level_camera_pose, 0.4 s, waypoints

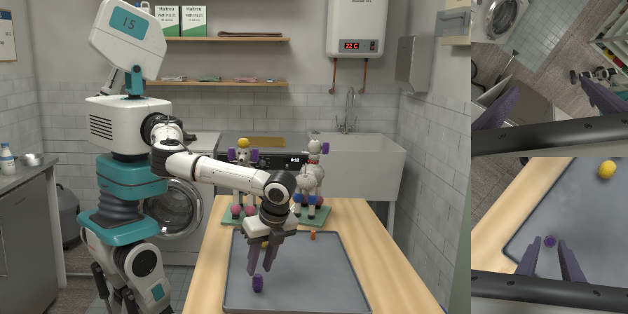R 63 542 952, -15 94 31, 90 0 44, 36. L -485 184 2041, 0 100 0, 68 0 -73, 128. Base. Camera 621, 0 25 97, 100 -1 0
R516636488485594531590500544036 L379546760500600500568500427128 B500500500

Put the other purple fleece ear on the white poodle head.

R516648489486594530590500544036
